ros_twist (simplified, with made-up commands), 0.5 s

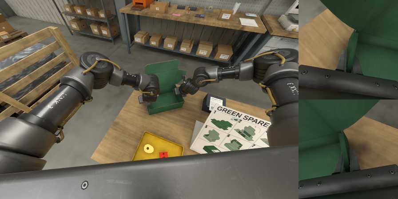R 590 -251 37, 49 8 -87, 17 -99 0, 9. L 549 -20 29, 47 8 -88, 17 -98 1, 9. Base. Head -5 55. Camera 117 -5 651, 57 -5 -82, -9 -100 0

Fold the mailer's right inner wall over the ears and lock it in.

right_twist: {linear: {x: 0.000, y: 0.000, z: -0.032}, angular: {x: 0.00, y: 0.00, z: 0.00}}
right_gripper: {position: 0.006}
left_twist: {linear: {x: 0.000, y: 0.000, z: 0.000}, angular: {x: 0.00, y: 0.00, z: 0.00}}
left_gripper: {position: 0.007}
cmd_vel: {linear: {x: 0.000, y: 0.000}, angular: {z: -0.002}}
head: {pan: 0.00, tilt: 0.00}
